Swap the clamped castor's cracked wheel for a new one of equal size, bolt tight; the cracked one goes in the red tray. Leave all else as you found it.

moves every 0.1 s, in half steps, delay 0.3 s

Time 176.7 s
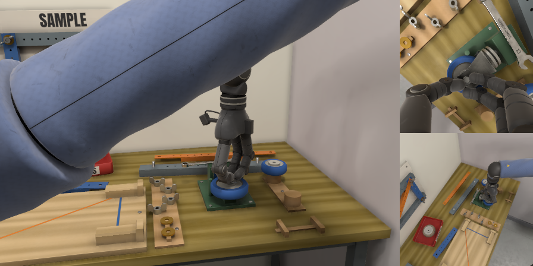C517 R518589445500600500553500584001t500486659i515515661m485504657e551471346

R499496504502404501500m500506502e485478508
R496496505501402502500
R497496503499400502500t500501500
R497496503500398500500m500501501e482476511
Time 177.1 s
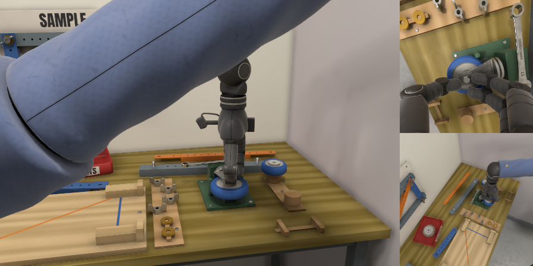C517 R518589446500600499507501600014t500480659i515519661m485514658e549467347

R495498503502398501500
R493496502502400501500
R494496500499402502500e482476511
R492496500499400502500
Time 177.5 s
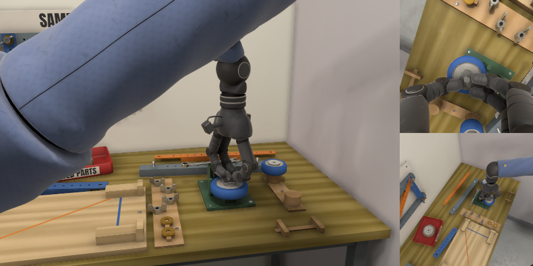C517 R518589448500600500438500578015t500481659i515518660m485517660e545461349

R492498500500400500500
R492496498502400501500e479476508
R493496496501402502500e477474508
R494496494501402502500
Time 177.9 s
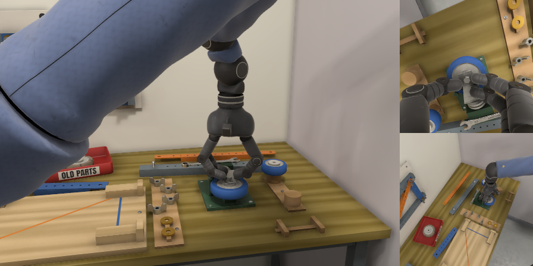C517 R517589448500600499401500515015t500481659i515518660m485518660e540455351

R492496491500400500500
R494496492500400500500
R494496492499400502500e477476508
R497498491501400502500e475476507
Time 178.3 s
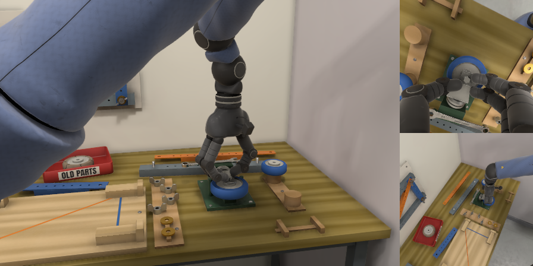C517 R515589448500600500417500444015t500481659i515518660m485518660e535449352

R499496491502400501500
R500496492502398501500
R500496492499400502500
R501498490499400502500
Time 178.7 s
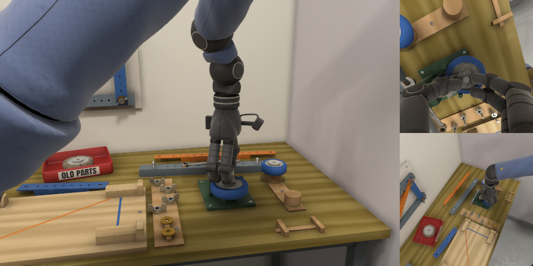C517 R514589447500600499477499403015t500481659i515518660m485518660e529443353

R502496492502402501500e472478508
R502496492502400501500
R504496493500402500500
R506496495499404502500
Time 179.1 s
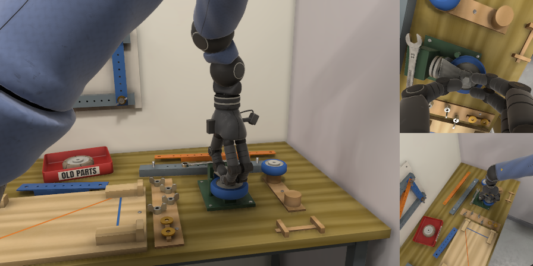C517 R515589445500600499549500413015t500481659i515518660m485518660e523437354

R506496495499410502500e494498506
R503498497499426502500e536528492
R503498497500446500500e555542483
R502498499502474501500
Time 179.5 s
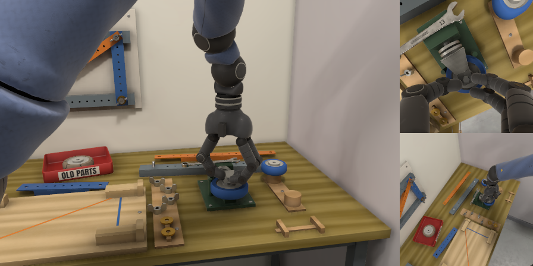C517 R516589445500600500595500469015t500481659i515518660m485518660e516432356

hold
hold
R497496497
hold
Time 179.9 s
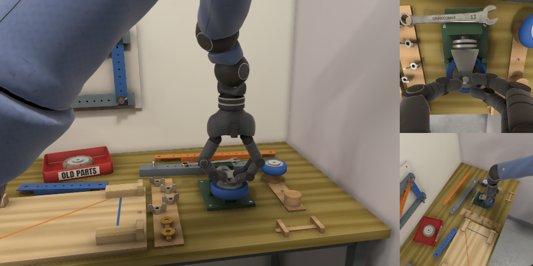C517 R517589444499600500600501508015t500481659i515518660m485518660e523437352

hold
hold
hold
R501496498500482500500t500505500i500495500m500495500e528526498
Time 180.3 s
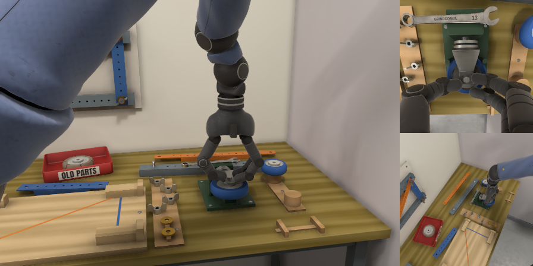C517 R516589444500600500600500508015t500481659i515518660m485518660e523437352

R501496498499470498500e549544490
R501498498500478500500i500495500m500495500e546544493
R501498498500492500500t500504500i500494500m500495500e530532497
Rt500499500i500495500m500495500e518518501
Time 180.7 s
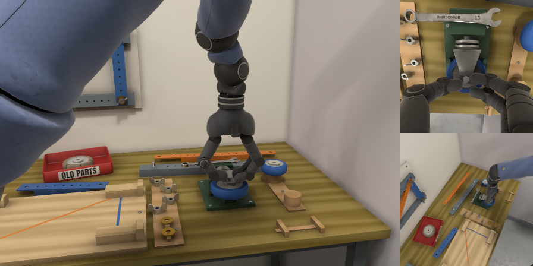C517 R517589444500600500599500517010t500483659i515516660m485516660e525438352

R498496499501506498500i500500499m500495500
R496496499500526500500t500502498i500498498m500499499
R492498498500550500500t500504497i500498498
R492498498501574498500t500504498i500496499m500500499
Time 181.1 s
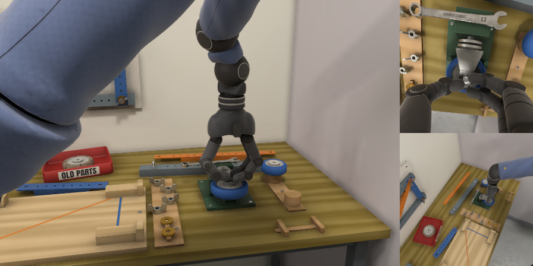C517 R517589444500600500597500523004t500485660i515512661m485510660e531444349

R494498498501590498500t500504498i500495498m500499499
R494498500500598500500
R493498502500600500500t500505498m500498499
R495498503501600498500i500494497
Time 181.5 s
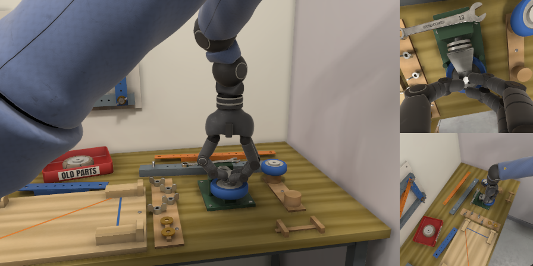C517 R516589445501600500598500481003t500485659i515512660m485509659e534447349

R494498505501598498500t500506497m500498499
R496498505501600498500
R499498504500598500500t500507496i500492496m500498499
R501498504500598500500
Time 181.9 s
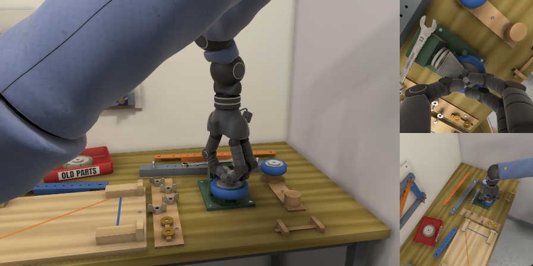C517 R515589445500600500559500420002t500485659i515512661m485507658e539453348

R501498504501600498500t500508496i500491496m500498499
R503498505501600498500t500508495
R503498503500598500500e504510507
R503498503500592500500t500509495i500489495m500498500
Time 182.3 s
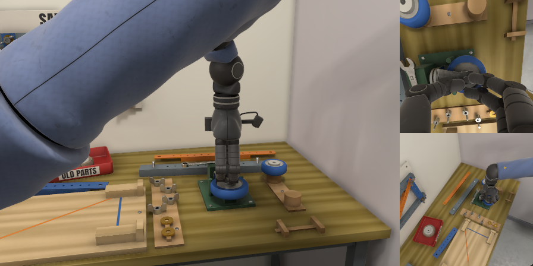C517 R514589447500600500491500400001t500486659i515513661m485505658e544459349

R504498501501590498500
R506500502501590498500
R506500500501594498500
R506500500501600498500e516526503
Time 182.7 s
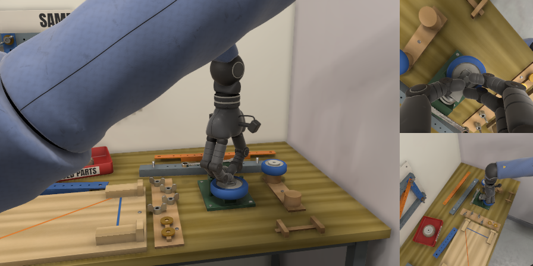C517 R515589448500600500428500431000t500486659i515513661m485504657e545462349

R507500498500600500500i500488493m500499499
R507500498500600500500
R506500495501598498500
R506500495501600498500
